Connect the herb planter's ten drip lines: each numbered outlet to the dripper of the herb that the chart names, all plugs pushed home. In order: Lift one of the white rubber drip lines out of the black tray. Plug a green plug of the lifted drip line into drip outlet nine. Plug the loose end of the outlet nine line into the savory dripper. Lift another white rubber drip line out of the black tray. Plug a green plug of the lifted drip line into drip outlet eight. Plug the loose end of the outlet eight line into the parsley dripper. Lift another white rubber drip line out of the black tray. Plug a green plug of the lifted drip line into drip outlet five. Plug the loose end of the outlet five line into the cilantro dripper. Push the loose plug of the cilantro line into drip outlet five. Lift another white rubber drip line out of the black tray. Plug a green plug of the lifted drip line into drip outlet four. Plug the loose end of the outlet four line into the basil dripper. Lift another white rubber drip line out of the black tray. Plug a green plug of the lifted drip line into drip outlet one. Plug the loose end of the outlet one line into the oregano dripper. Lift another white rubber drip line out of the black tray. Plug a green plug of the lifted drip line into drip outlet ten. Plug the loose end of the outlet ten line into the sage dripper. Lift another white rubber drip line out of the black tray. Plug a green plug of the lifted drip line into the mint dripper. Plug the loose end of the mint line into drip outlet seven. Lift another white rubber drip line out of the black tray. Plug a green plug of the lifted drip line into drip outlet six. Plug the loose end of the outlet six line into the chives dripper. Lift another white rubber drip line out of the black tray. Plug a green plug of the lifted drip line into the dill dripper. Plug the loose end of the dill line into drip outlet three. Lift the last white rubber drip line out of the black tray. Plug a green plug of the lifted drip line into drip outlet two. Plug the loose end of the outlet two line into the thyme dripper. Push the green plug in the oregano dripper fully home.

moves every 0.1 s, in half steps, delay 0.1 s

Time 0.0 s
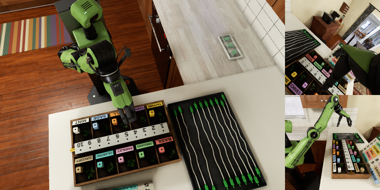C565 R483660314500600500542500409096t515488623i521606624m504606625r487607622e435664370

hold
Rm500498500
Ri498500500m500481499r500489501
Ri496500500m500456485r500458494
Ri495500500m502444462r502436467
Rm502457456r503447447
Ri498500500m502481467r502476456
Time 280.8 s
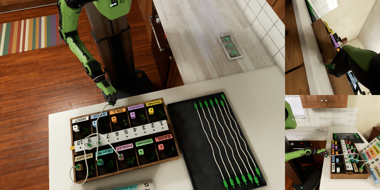C565 R454739355501580440577461449001t515534624i516556625m507543571r490540563e389703453

R535414549484496492500m500500497
R539410529476498491500m500500497r500500497
R540412491474500493500
R535418457478500499500m500500497r500501497
R532428431482500502500
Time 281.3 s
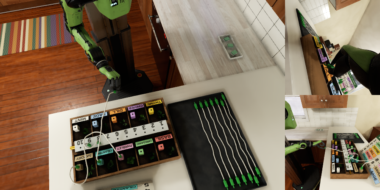C565 R463715357506568426575449459001t515534624i516556625m507543567r490540559e400705460

R530438415486500506500
R528458405490502510500m500501498r500501498
R528474399494502516500
R528496397499504522500
R528514395505504528500m500501498r500501499
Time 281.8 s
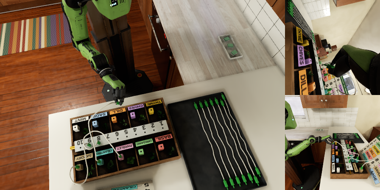C565 R470706332497562422581455461001t515534624i516556625m507545564r490542556e412712433

R528522397509502532500
R528518399513500534500
R526508405515500534500
R520502414515498532500
R514518432513496526500
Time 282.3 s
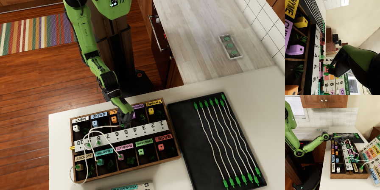C565 R475710306477567429589486457002t515534624i516556625m507545562r490543555e429709405

R509538450508496518500
R503542474504498508500
R502534490
R502518498500500500500
hold
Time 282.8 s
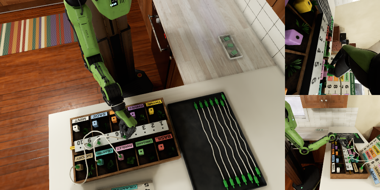C565 R476718299472568432591495458002t515534624i516556625m507545562r490543555e432707400

hold
R500500502
hold
hold
hold
R502504498
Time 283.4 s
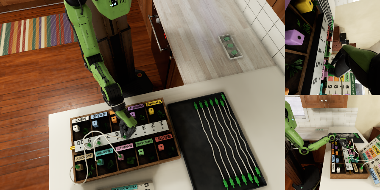C565 R476718299473568432591495458002t515534624i516556625m507545562r490543555e432707400

R502510496
R502510496
R500508500
R500506502
R500506502502500500500
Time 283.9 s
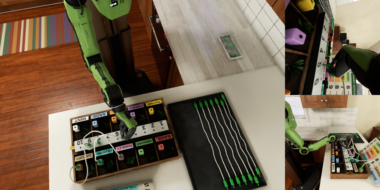C565 R476720298473568432591495458002t515534624i516556625m507545562r490543555e432707400

R502506502
R502506502
hold
hold
hold
Rt503516495i503484494
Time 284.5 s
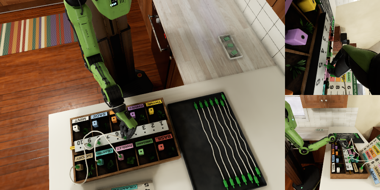C565 R477721299473568432591495458002t515534624i516557625m507545562r490543555e432707400

Rt502513496i502486495
R502504504500498500500t502512497i502488496
R502504506t502510497i502488496
R504504510i502489496
R504504512t503509497i502489496
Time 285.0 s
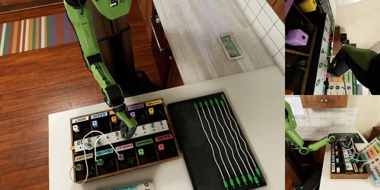C565 R477721299473568431591495459002t514534624i516557626m507545562r490543555e432707401

R504504512504500500500t503508498i502490497
R504504510508502498500
R504502506512506496500i501491497
R502500500514510494500t500509498i501490497
R500500498510508494500
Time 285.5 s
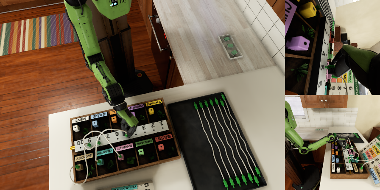C565 R478721302473572436590495456002t515534624i516557626m507545562r490543555e434707400

hold
R500502500502500500500
Ri502489496
hold
hold
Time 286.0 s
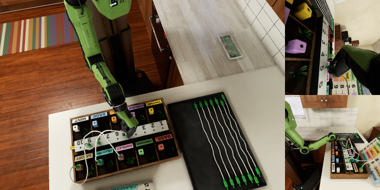C565 R478721301473575439589495454002t514534624i516557626m507545562r490543555e434707400

hold
hold
R498504500500500500500t503517494i503482493m500499502r500500502
R496508500t504527489i505473487
R496510500t504531486i506469484m500500501r500500501
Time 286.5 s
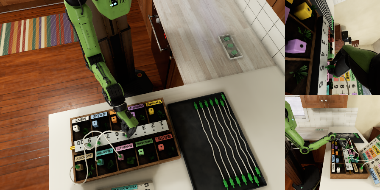C565 R478722301473575439589495454001t514535624i516557626m507544564r490543557e434707400

R496512500
R496518500r500500499
R496520500m500500499
R496516500
hold
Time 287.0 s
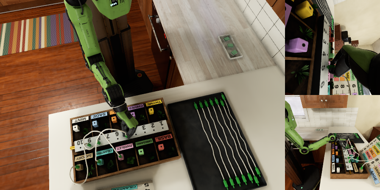C565 R478723301473574439589494454000t513536624i516557626m507545563r490543556e433707400

hold
R496514500
hold
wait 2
R496514504
R494514506
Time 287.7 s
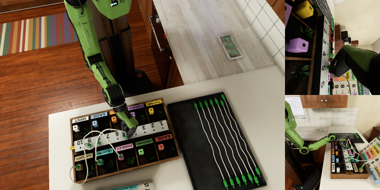C565 R478723301473574439588494454000t513536623i516557626m507545563r490543556e433707400

R494518506
R494524502
R492528502
R492528502
R492528502
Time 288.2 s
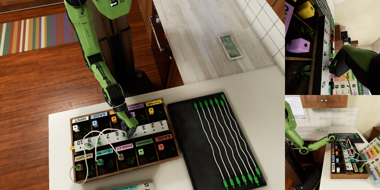C565 R477724302473574438589493454000t512537623i516558626m507545563r490543556e433707401

R492522500
R492522502
R494520502
R498508502
R500496502
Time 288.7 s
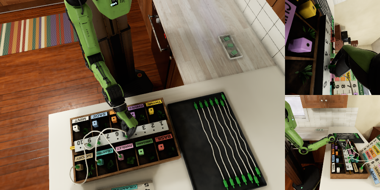C565 R477725302473574438589493454000t511537623i516558626m507545563r490543556e433707401

R500494502
Rt506529487i506467483
hold
hold
hold
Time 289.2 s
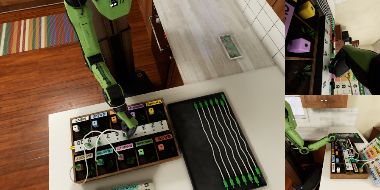C565 R478724302473575439589495454000t513536624i516558626m507545563r490543556e433707401

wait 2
Rt505526489i505470486m500500501r500500501
Rt503512495i502485493m500498503r500499504
Rt502495500i499504498m499500506r500500507
Rt502489501i499510499m499499506r500498509
Rt502488501i499511500m500500505r500498508
Rt501491501i499510500m500500502r500498506
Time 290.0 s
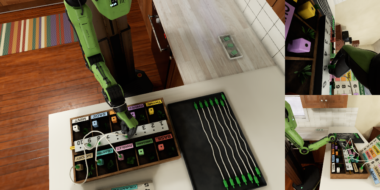C565 R477724302473575440589495454008t515530624i515564625m506544569r490541564e433707401

Rt500497500i499503500m500500502r500499504
Rm500500502
Rt500501500i500498500m500500502
Rm500500502
R504490508m500500502r500501499
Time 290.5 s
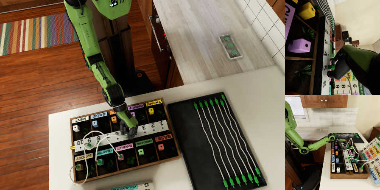C565 R477724302473575439589495454016t515525624i515569625m507544572r490540569e433707401

R508474522500498498500m500500502
R507458542502496498500r500501498
R499450562
R486452578502496498500r500500499
R470466591
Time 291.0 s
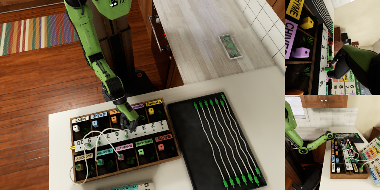C565 R478715312475576439590494456016t515525624i515569625m507543574r490541567e433710408

R460476593
R460482589
R466484575502500500500
R473488559502500500500
R483492536
